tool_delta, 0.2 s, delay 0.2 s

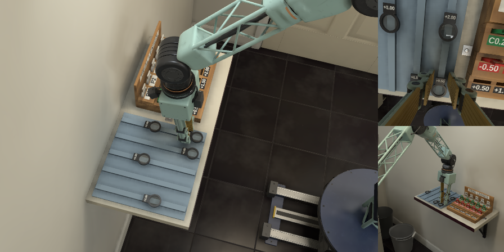R 59 1125 606, 14 99 -3, 24 0 97, 34. Base. Camera 1146, 5 87 49, 100 -6 0

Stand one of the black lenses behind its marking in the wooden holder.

R500500502500500501479 B500500500
